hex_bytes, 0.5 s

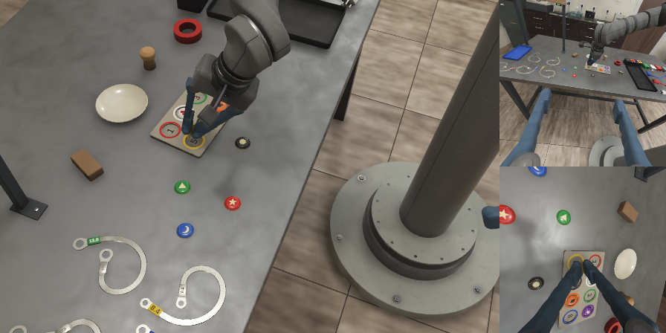R -91 729 601, -44 90 8, -88 -44 16, 3. L 326 544 377, -82 46 35, 39 -1 92, 124. Camera 776, 1 82 58, 100 -1 0

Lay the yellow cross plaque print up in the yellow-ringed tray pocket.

7F67FB8298008097F0FF5800800800800800800000
